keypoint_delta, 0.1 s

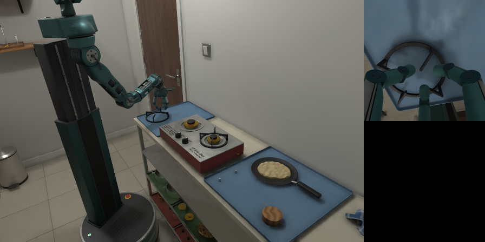R -186 700 1594, 0 100 0, -22 0 -97, 35, tips 0 -26 152, 22 13 152, -23 13 152. Base. Camera 789, -3 46 89, 100 7 0

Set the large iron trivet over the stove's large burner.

R500510499501500504498500496t500500500i501500500m500501500 B500500500
